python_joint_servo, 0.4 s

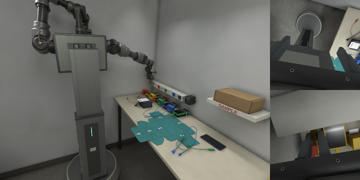R joints 30 68 -27 32 -62 -25 127, 334 -847 161, 0 -29 -96, -100 0 0, 15. L joints 162 -3 -103 112 -31 57 -130, 260 -59 639, 0 0 -100, 0 -100 0, 110. Torso joints 912. Base. Camera -1141 95 653, 85 -41 -32, -42 -91 3
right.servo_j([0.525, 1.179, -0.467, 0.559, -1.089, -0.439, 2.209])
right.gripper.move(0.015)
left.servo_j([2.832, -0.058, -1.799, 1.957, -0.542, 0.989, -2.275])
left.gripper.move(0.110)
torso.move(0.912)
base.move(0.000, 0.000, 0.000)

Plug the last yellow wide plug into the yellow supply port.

right.servo_j([0.536, 1.175, -0.468, 0.542, -1.091, -0.435, 2.195])
right.gripper.move(0.030)
